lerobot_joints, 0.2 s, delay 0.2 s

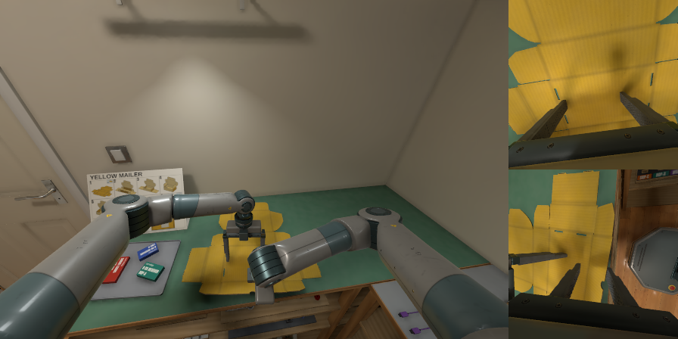R joints 69 20 -98 131 -131 98 20, 439 -33 52, 31 0 -95, -95 0 -31, 61. L joints 75 17 -96 87 -92 83 -110, 553 27 17, -20 0 -98, 0 -100 0, 128. Torso joints 796. Base. Camera 141 -2 685, 86 -2 -52, -2 -100 0
{"right_j1.pos": 69.1, "right_j2.pos": 20.3, "right_j3.pos": -97.6, "right_j4.pos": 131.0, "right_j5.pos": -131.4, "right_j6.pos": 98.2, "right_j7.pos": 19.8, "right_grip.pos": 48, "left_j1.pos": 75.4, "left_j2.pos": 16.6, "left_j3.pos": -96.2, "left_j4.pos": 86.9, "left_j5.pos": -92.4, "left_j6.pos": 82.8, "left_j7.pos": -109.6, "left_grip.pos": 100, "t1.pos": 796.2, "forward.pos": 0.0, "left.pos": 0.0, "turn_left.pos": 0.0}

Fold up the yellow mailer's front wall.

{"right_j1.pos": 70.5, "right_j2.pos": 33.1, "right_j3.pos": -89.9, "right_j4.pos": 126.4, "right_j5.pos": -119.8, "right_j6.pos": 82.4, "right_j7.pos": 4.5, "right_grip.pos": 25, "left_j1.pos": 74.5, "left_j2.pos": 16.4, "left_j3.pos": -96.7, "left_j4.pos": 86.3, "left_j5.pos": -92.7, "left_j6.pos": 82.3, "left_j7.pos": -110.3, "left_grip.pos": 100, "t1.pos": 795.1, "forward.pos": 0.1, "left.pos": 0.0, "turn_left.pos": 0.0}
